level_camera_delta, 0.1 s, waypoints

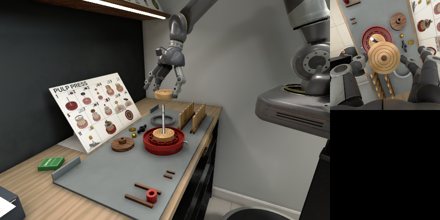R -1 195 759, -24 94 -23, -70 0 72, 84, tips 0 -57 176, 30 95 176, 0 50 178, -30 95 176. Base. Camera 429, -1 35 94, 100 2 0

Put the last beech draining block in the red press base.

R495489472499495500486t500509499i500500500m500486498r500500500 B500500500
